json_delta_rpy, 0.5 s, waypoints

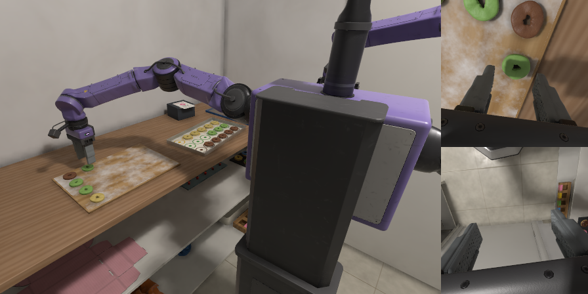R 354 56 267, 0 0 -100, 0 100 0, 94. L -148 768 57, 0 0 -100, -1 100 0, 53. Base. Camera -547 -98 534, 74 50 -46, 57 -82 2

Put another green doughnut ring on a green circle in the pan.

{"right": {"position": {"x": 0.2, "y": -0.3, "z": 0.0}}, "left": {"position": {"x": -2.1, "y": 2.7, "z": -35.5}, "rotation": {"roll": 0.4, "pitch": 0.0, "yaw": 0.0}}}
